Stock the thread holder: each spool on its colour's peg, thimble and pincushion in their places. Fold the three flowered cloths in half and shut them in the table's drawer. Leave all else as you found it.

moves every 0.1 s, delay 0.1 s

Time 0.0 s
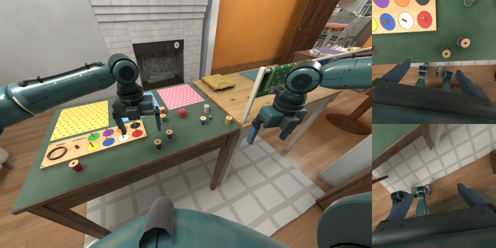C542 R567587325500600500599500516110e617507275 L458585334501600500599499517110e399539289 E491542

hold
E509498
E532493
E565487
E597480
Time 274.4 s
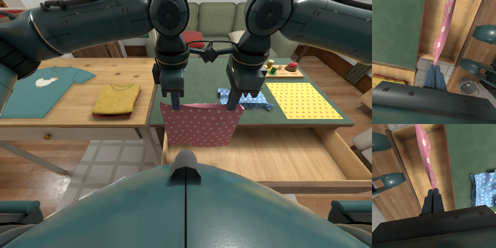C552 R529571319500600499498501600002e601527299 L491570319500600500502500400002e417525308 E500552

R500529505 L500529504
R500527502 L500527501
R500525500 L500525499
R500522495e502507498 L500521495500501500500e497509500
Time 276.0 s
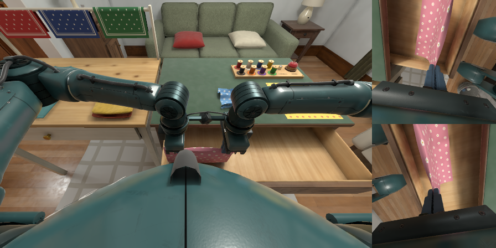C552 R529603300500600499498501600002e605543296 L491602300500600500502500400002e417542308 E500552

R500516484 L500515484
R500516484 L500516483
R501516484 L500516483
R500516485500501499500 L500516484
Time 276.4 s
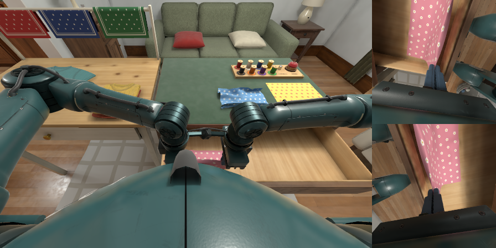C552 R529610293499600499498501600002e605547295 L491609293500600500502500400002e418546308 E500552

R500515485 L500515485
R500514486 L500514486
R500512488 L500512488
R500509491 L500508492
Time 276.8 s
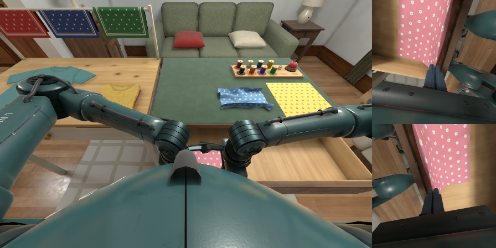C552 R530617287500600500499500600002e604552295 L491615287500600500502500400002e420551308 E500552

R500505495 L499505495
R500502498
L500501499
hold
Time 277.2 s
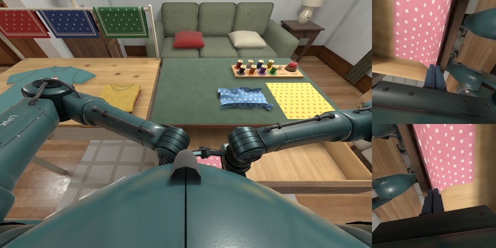C552 R529619285500600500499500600002e604554295 L491617285500600500502500400002e420553308 E500552

hold
R500500500
hold
L500500501
R500501502e500495502 L500500503
R500502506e500497501 L500501506
R500503510e501499500 L500503510
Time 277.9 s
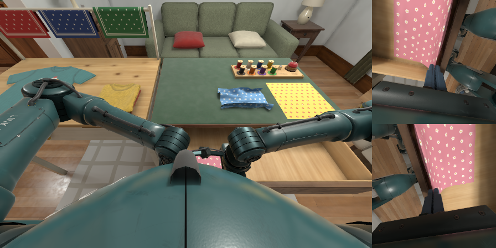C552 R529619285500600500499500600002e604554295 L491617285500600500502500400002e420553308 E500552

R501504514e500498500 L500505514
R500505518 L500505517
R500506519 L500505519
R500505520501500500500 L500505520501500500500
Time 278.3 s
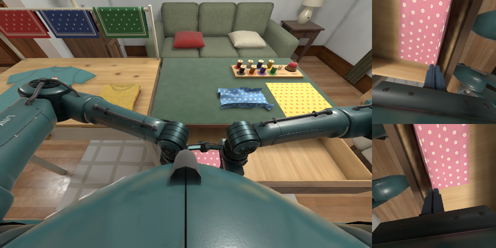C552 R529621291500600499499501600002e604553295 L491619291500600500502500400002e419553307 E500552

R500505520502500500500 L500506520502500500500
R500505520503500501500 L500506520502500500500e499498500
R500507520503500501500 L500507520503500500500e499496501
R500508520504500500500 L500508519504500499500
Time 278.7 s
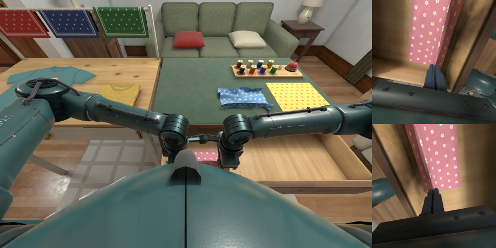C552 R529623300500600502498498600002e604553295 L491622300500600502502502400002e418553307 E500552

R500510519504500500500 L500510518504500500500
R500511517504500500500 L500512518504500500500
R500513516505500500500 L500513516505500500500
R500515515505500500500 L500514515505500500500
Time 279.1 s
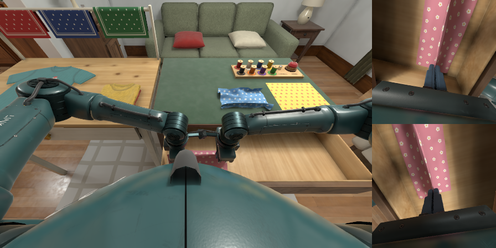C552 R529627308500600507498493600002e603554296 L491626308500600508502508400002e418553307 E500552

R500515514505500500500 L500515514505500500500
R500515513505500500500 L500516512505500500500
R500516511504500500500 L500516511504500500500
R500515509504500500500 L500515509504500500500
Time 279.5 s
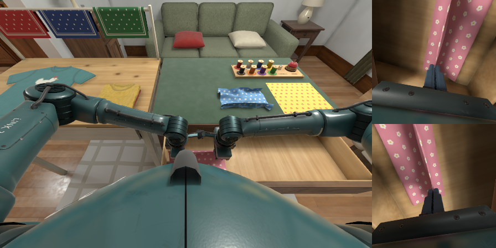C552 R529634314500599515498485599002e601557296 L491633314499599515502515401002e419556307 E500552

R500514508503500500500 L500513508
R500511506502500500500 L500510506502500499500
R500508505 L500508504
R501505503501500500500 L500506503501500500500
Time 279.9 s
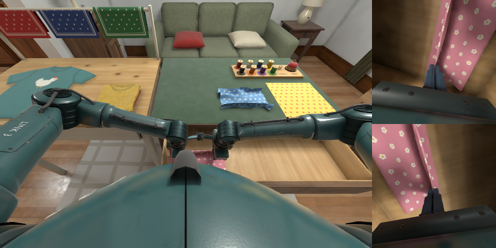C552 R529640318500598519498481598002e600560296 L491639318500598519502519402002e420559306 E500552

R501503502 L500503502
L500501500
hold
L500500500
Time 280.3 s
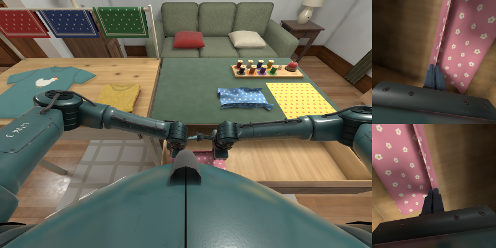C552 R529642319500598520498480598002e600561296 L491640319500598520502520402002e421560306 E500552

hold
hold
R500500500500500500530 L500500500500500500530
hold
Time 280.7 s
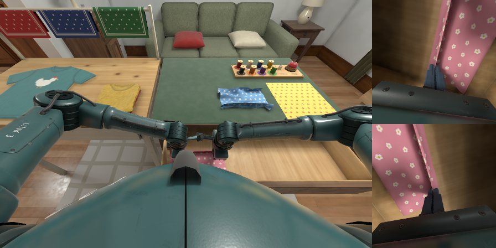C552 R529642319500598520498480598002e600561296 L491640319500598520502520402002e421560306 E500552

hold
hold
hold
hold
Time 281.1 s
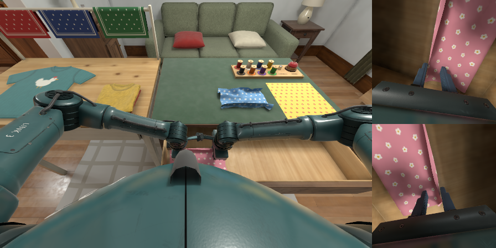C552 R529642319500598520498480598032e600561296 L491640319500598520502520402032e421560306 E500552

hold
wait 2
R501500501501500500500 L500500502502500500500
R503500502502500500500 L500501505504500500500
R507501504503500500500 L500501508507500500500
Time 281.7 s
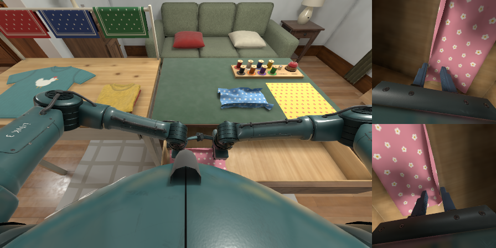C552 R529642319500598521498479598032e600561296 L491640319500598522502522402032e421560306 E500552

R510501506505500500500 L500500512510500500500
R510500509508500500500e507496496 L501499513511500500500
R509500511510500500500 L501499514512500500500
R506499514511500500500 L500498514512500500500e503499501
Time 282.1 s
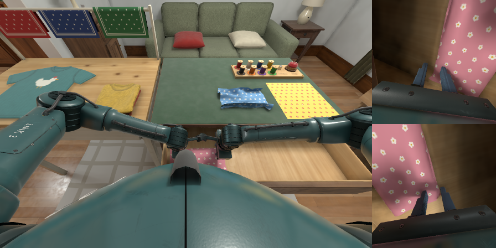C552 R533642322499595530498470595032e603560294 L491640325499593536502536407032e421561306 E500552

R504498514512500500500 L499495512511500500500e503498501
R502496513512500500500 L499492507508500500500e501497501
R500493509510500500500 L500489502504500500500
R499488503 L500485497500500500500
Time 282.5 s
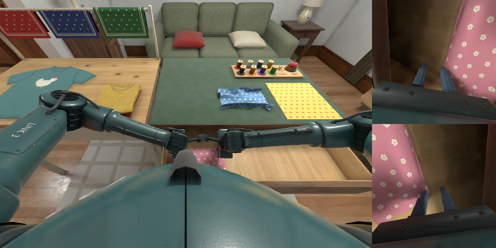C552 R534641328499589546498454589032e604561292 L490638329499587549502549413032e422560306 E500552

R498483497 L500482493498500500500
R497480492497500500500 L500481490496500500500
R496479488494500500500 L499481488493500500500
R496477484492500500500 L500479486491500500500
